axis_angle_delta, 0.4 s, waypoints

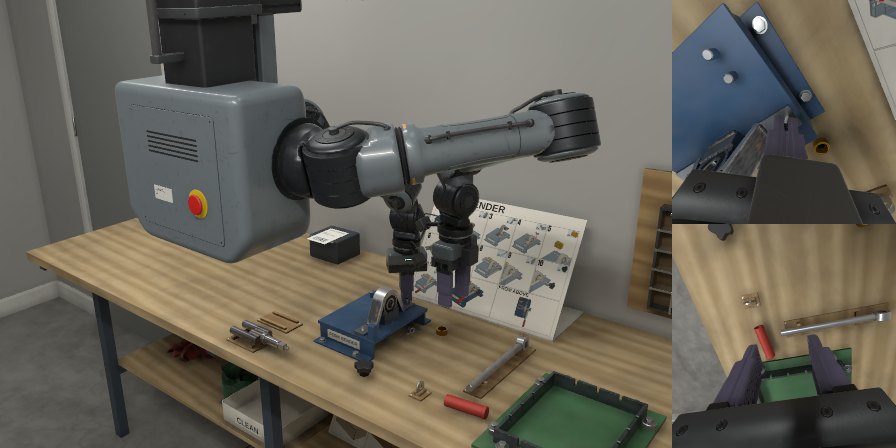R 380 -238 210, 0 0 -100, 100 0 0, 52. L 549 3 72, 0 0 -100, 71 -70 0, 2. Base. Camera -702 -908 818, 70 63 -34, 67 -75 -3

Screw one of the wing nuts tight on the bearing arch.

right position: 0.0 0.0 0.0
left position: 0.0 0.0 0.0; gripper: 2.7
base: 0.0 0.0 0.0
